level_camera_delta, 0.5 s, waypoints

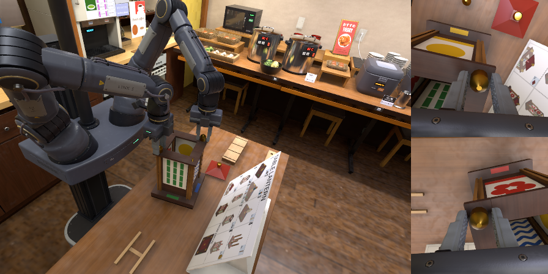R -103 520 588, 0 100 0, 38 0 92, 31. L 50 521 673, 0 100 0, 99 0 -13, 29. Base. Camera 772, 7 61 79, 99 -11 0

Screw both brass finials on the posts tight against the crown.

R500501500500497500486 L500502501500498500490 B500500500
